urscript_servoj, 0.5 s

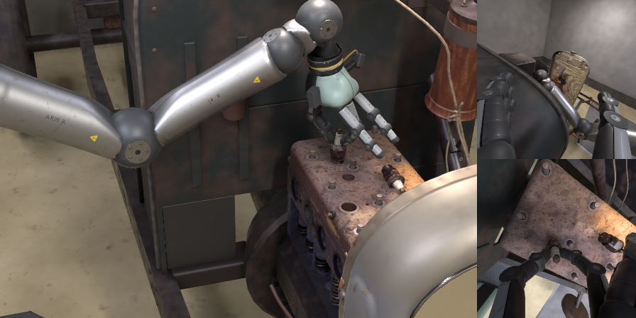R joints 53 -2 0 69 -3 -110 58, 742 -207 104, 21 1 -98, 58 -81 12, 9, tips 0 -16 144, 23 100 131, 0 11 146, -23 99 133. L joints 74 49 -22 138 -61 -6 -141, 465 34 484, 54 -84 -11, -82 -55 16, 126, tips 0 76 145, 23 -74 147, 0 -74 147, -23 -74 147. Torso joints 648. Camera 291 -1276 782, 20 82 -53, 97 -25 -1
servoj([0.9308, -0.0397, -0.0061, 1.1966, -0.0501, -1.9114, 1.0189]) # right
rq_move(236) # right
set_thumb([0.000, -0.016, 0.144]) # right
set_index([0.023, 0.100, 0.131]) # right
set_middle([0.000, 0.011, 0.146]) # right
set_ring([-0.023, 0.099, 0.133]) # right
servoj([1.2980, 0.8615, -0.3900, 2.4009, -1.0660, -0.1091, -2.4568]) # left
rq_move(0) # left
set_thumb([0.000, 0.076, 0.145]) # left
set_index([0.023, -0.074, 0.147]) # left
set_middle([0.000, -0.074, 0.147]) # left
set_ring([-0.023, -0.074, 0.147]) # left
set_torso([0.648])

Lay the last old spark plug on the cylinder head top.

servoj([0.9617, -0.0984, 0.1983, 1.1540, -0.5698, -1.9295, 0.4150]) # right
rq_move(255) # right
set_thumb([0.000, 0.011, 0.130]) # right
set_index([0.023, 0.088, 0.140]) # right
set_middle([0.000, -0.026, 0.121]) # right
set_ring([-0.023, 0.089, 0.140]) # right
servoj([1.2960, 0.8626, -0.3890, 2.4036, -1.0650, -0.1098, -2.4563]) # left
